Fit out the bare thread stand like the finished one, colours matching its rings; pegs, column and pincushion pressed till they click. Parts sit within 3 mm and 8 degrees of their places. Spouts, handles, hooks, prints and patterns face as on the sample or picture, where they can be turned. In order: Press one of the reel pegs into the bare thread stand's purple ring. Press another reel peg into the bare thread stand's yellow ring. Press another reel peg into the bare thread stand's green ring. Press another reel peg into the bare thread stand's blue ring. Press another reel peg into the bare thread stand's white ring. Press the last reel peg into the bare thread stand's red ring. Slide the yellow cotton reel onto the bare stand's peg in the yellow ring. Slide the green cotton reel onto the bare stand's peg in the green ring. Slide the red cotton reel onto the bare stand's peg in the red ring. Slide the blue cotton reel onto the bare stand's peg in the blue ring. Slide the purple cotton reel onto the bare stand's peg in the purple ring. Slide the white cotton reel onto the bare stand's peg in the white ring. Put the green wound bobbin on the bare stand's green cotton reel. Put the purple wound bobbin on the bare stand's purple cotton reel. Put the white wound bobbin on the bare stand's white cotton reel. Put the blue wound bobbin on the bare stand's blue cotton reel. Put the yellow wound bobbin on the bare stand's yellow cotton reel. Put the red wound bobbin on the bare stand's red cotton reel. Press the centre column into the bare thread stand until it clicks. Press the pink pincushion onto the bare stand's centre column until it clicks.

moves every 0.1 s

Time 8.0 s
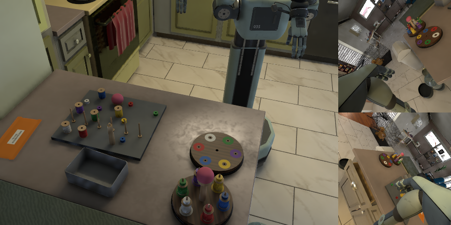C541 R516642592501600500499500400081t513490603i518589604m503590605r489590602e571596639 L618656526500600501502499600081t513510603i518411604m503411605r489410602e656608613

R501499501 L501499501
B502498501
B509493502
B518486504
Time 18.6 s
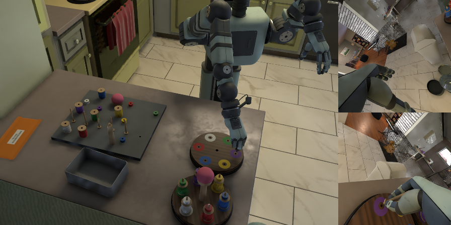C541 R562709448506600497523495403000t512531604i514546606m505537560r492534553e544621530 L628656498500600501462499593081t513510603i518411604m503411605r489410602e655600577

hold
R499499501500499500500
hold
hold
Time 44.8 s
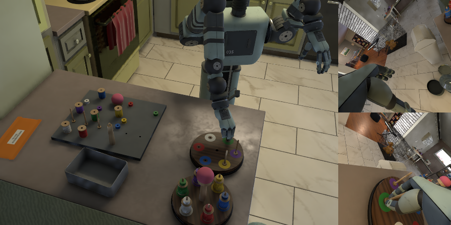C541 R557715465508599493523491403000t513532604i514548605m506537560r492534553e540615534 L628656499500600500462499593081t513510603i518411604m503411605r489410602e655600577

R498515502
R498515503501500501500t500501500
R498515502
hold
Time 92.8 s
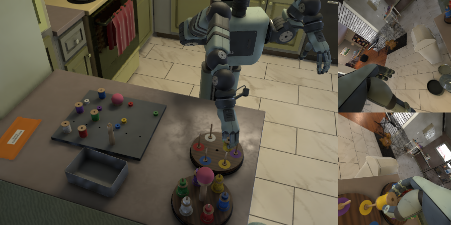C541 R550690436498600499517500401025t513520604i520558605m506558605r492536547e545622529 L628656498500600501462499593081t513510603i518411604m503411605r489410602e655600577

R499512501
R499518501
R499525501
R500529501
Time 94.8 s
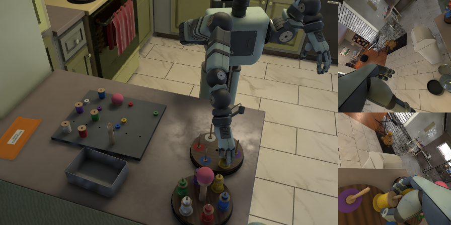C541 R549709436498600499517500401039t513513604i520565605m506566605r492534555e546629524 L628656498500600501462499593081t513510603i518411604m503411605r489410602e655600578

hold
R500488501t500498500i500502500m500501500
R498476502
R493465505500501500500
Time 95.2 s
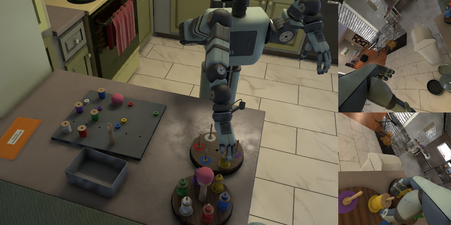C541 R549704436498600499517500401041t513512604i520566605m506566605r492534555e546627526 L628656498500600501462499593081t513510603i518411604m503411605r489410602e655600578

R485460509500502500500
R470469516500504500500
R457482522500506500500
R452492524500507500500
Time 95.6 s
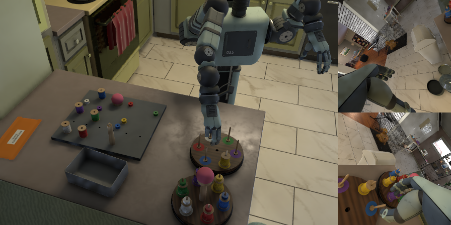C541 R534691444498600499510499400042t513512604i520567605m506566605r492534555e542617532 L628656498500600501462499593081t513510603i518411604m503411605r489410602e655600578

R450496525500508500500
R450498525500509499500
R450500525500509499500
R451501526500509500500
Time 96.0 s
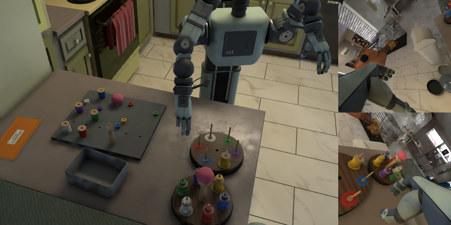C541 R512691454499600499496499400042t513512604i520567605m506566605r492534555e535611537 L628656498500600501462499593081t513510603i518411604m503411605r489410602e655600577

R451502525500510500500
R450503525500510500500
R452503525500510500500
R451504526500510500500
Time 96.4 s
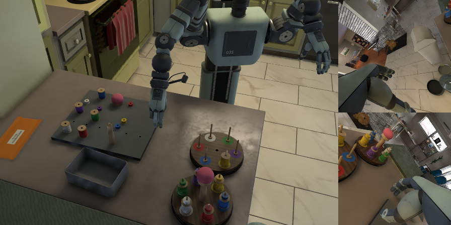C541 R493692464499600499483499401042t513512604i520567605m506566605r492534555e526608540 L628656498500600501462499593081t513510603i518411604m503411605r489410602e655600577

R451504526500510500500
R452505525501510500500
R451505525500510500500
R453506525500510500500
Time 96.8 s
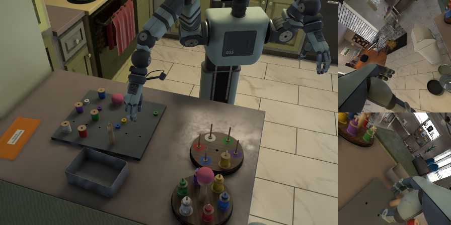C541 R471695475500600500468500405042t513512604i520567605m506566605r492534555e515607542 L628656498500600501462499593081t513510603i518411604m503411605r489410602e655600577

R453506525500510500500
R452506525500509500500
R452507526500509500500
R452508525500508500500
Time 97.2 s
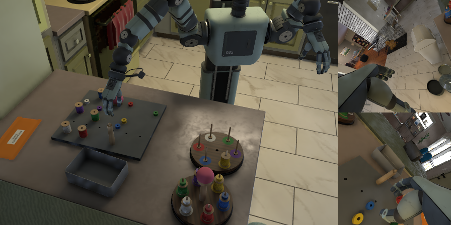C541 R447699487500600500453500412042t513512604i520567605m506566605r492534555e503609544 L628656498500600501462499593081t513510603i518411604m503411605r489410602e655600577

R453509525500507500500
R458509523500506500500
R465509520500505500500
R475508514500504500500
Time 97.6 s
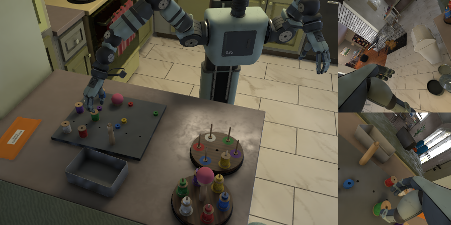C541 R429703495501600500445501416042t513512604i520567605m506566605r492534555e490614547 L627656498500600501462499593081t513510603i518411604m503411605r489410602e655600577

R485506509
R494503505500501501500
hold
hold
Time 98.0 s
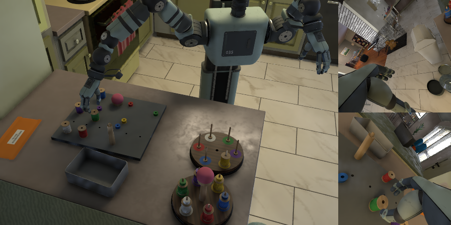C541 R426705497501600500444500417042t513512604i520567605m506566605r492534555e487616547 L628656498500600501462499593081t513510603i518411604m503411605r489410602e655600577

hold
hold
hold
hold
R502499501
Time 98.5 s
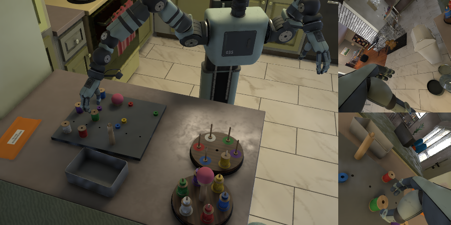C541 R426705497501600500444500417042t513512604i520567605m506566605r492534555e487616547 L627656498500600501462499593081t513510603i518411604m503411605r489410602e655600577

hold
hold
hold
R501510500500500499500
R500520500t500502500i500498500m500498500
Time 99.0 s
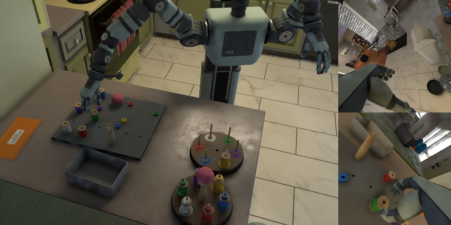C541 R426707497501600500444501417042t513512604i520567605m506566605r492534555e486617547 L628656498500600501462499593081t513510603i518411604m503411605r489410602e655600577

R500518500t500504500i500499500
R501511500t500508499i499497500m500496499r500500499
R501504502t500501500i500499500m500499500r500500501
R501500502
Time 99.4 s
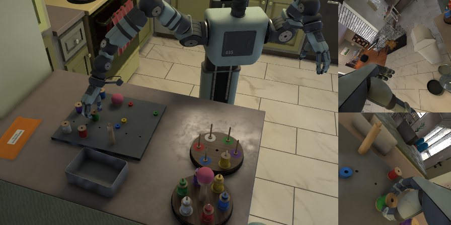C541 R426713496502600500444501417035t513517604i520565605m506563605r492534555e484620545 L627656498500600501462499593081t513510603i518411604m503411605r489410602e655600577

hold
Rt500501500i500499500m500499500
Rt500504500i500495500m500495500
hold
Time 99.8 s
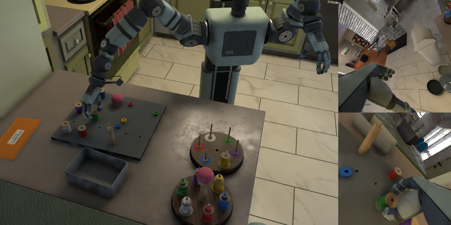C541 R426713496502600500444501417032t513517604i520562605m506561605r492534556e484620545 L627656498500600501462499593081t513510603i518411604m503411605r489410602e655600577

Rt500504500i500495500m500495500
Rt500504500i500496500m500495500
Rt500501500i500496500m500499500
Rt500499500i500496500
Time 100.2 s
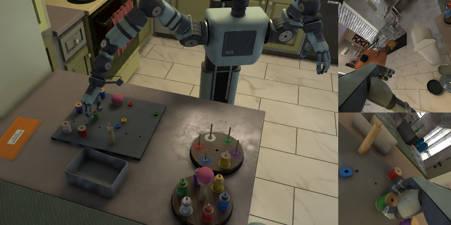C541 R426713496502600500444501417028t513518605i520558605m506559606r492534556e484620545 L628656498500600501462499593081t513510603i518411604m503411605r489410602e655600577

Rt500501500i499500500m500498500
Rt500507499i499499500m500496499r500500499
Rt501512498i499497499m499494498r500500497
R502497501t500510498i500497499m500496498
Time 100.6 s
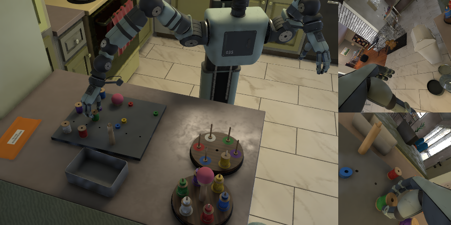C541 R426713496502600500444501417026t513519604i520557605m505558605r492534554e484620545 L627656498500600501462499593081t513510603i518411604m503411605r489410602e655600577

R506492500i500496499m500495498
R512485498500499500500t500509498r500500498
R527483495500496500500m500494498r500500498
R541483491500494500500r500500498
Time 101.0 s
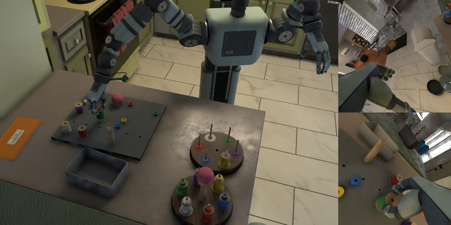C541 R434707494502600500448501415025t513519604i520557605m506558605r492534552e489616545 L627656498500600501462499593081t513510603i518411604m503411605r489410602e655600577

R548484489500493500500t500509498i499496499r500500498
R550485488500492500500t500510498r500500498
R549486489500492500500r500500498e533487498
R548487489499491500500r500500498e533489499
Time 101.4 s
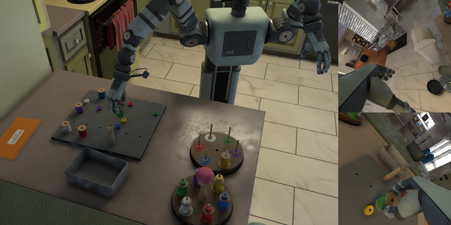C541 R453701490501600500457501410025t513519604i520557605m506558605r492534550e504608545 L628656498500600501462499593081t513510603i518411604m503411605r489410602e655600577

R549487489499490500500r500501498e531490502
R551487489500490500500t500511498i500495499m499493498
R550488489500490500500
R550488488500489499500r500501499
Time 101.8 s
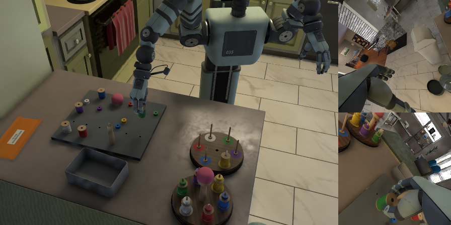C541 R475696484500600500471500404025t513519604i520557605m505558605r492535548e518604547 L628656498500600501462499593081t513510603i518411604m503411605r489410602e655600577

R549488488500489499500
R549488489500489500500t500512497
R550488489500489500500
R551489488500489500500
